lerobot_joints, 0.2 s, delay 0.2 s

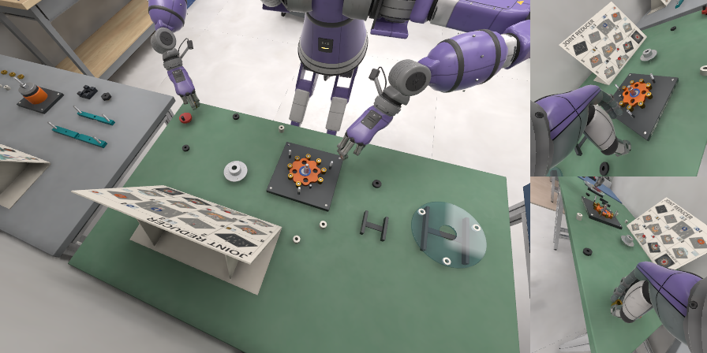R joints 69 106 -71 111 132 -35 -66, 347 -416 42, 0 0 -100, 71 70 0, 6, tips 15 35 124, 23 54 125, 6 58 126, -10 42 56. L joints 136 74 -119 137 60 -49 44, 417 182 102, 0 0 -100, -87 50 0, 51, tips 15 -14 124, 24 -79 125, 6 -80 125, -10 -40 66. Torso joints 420. Base. Camera 876 135 696, -42 -24 -88, -36 93 -8
{"right_j1.pos": 68.5, "right_j2.pos": 106.3, "right_j3.pos": -71.4, "right_j4.pos": 111.4, "right_j5.pos": 131.7, "right_j6.pos": -35.0, "right_j7.pos": -66.4, "right_grip.pos": 6, "right_thumb_x.pos": 15.3, "right_thumb_y.pos": 34.9, "right_thumb_z.pos": 123.5, "right_index_x.pos": 23.2, "right_index_y.pos": 53.8, "right_index_z.pos": 125.1, "right_middle_x.pos": 5.7, "right_middle_y.pos": 57.8, "right_middle_z.pos": 125.5, "right_ring_x.pos": -10.0, "right_ring_y.pos": 42.1, "right_ring_z.pos": 56.0, "left_j1.pos": 135.5, "left_j2.pos": 73.6, "left_j3.pos": -118.8, "left_j4.pos": 137.1, "left_j5.pos": 60.1, "left_j6.pos": -49.0, "left_j7.pos": 44.3, "left_grip.pos": 53, "left_thumb_x.pos": 14.7, "left_thumb_y.pos": -13.6, "left_thumb_z.pos": 124.0, "left_index_x.pos": 24.1, "left_index_y.pos": -79.1, "left_index_z.pos": 124.9, "left_middle_x.pos": 6.4, "left_middle_y.pos": -79.7, "left_middle_z.pos": 125.1, "left_ring_x.pos": -9.7, "left_ring_y.pos": -40.4, "left_ring_z.pos": 66.0, "t1.pos": 419.6, "forward.pos": 0.0, "left.pos": 0.0, "turn_left.pos": 0.0}

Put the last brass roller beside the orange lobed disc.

{"right_j1.pos": 60.4, "right_j2.pos": 100.0, "right_j3.pos": -55.9, "right_j4.pos": 122.3, "right_j5.pos": 106.9, "right_j6.pos": -32.7, "right_j7.pos": -33.6, "right_grip.pos": 0, "right_thumb_x.pos": 15.8, "right_thumb_y.pos": 50.1, "right_thumb_z.pos": 117.9, "right_index_x.pos": 21.6, "right_index_y.pos": 46.7, "right_index_z.pos": 122.2, "right_middle_x.pos": 5.5, "right_middle_y.pos": 48.0, "right_middle_z.pos": 121.2, "right_ring_x.pos": -10.0, "right_ring_y.pos": 42.2, "right_ring_z.pos": 55.9, "left_j1.pos": 135.5, "left_j2.pos": 73.6, "left_j3.pos": -118.8, "left_j4.pos": 137.1, "left_j5.pos": 60.1, "left_j6.pos": -49.0, "left_j7.pos": 44.3, "left_grip.pos": 53, "left_thumb_x.pos": 14.8, "left_thumb_y.pos": -13.7, "left_thumb_z.pos": 124.0, "left_index_x.pos": 24.1, "left_index_y.pos": -79.2, "left_index_z.pos": 124.9, "left_middle_x.pos": 6.4, "left_middle_y.pos": -80.3, "left_middle_z.pos": 125.0, "left_ring_x.pos": -9.8, "left_ring_y.pos": -40.5, "left_ring_z.pos": 65.6, "t1.pos": 419.5, "forward.pos": 0.1, "left.pos": 0.0, "turn_left.pos": 0.0}
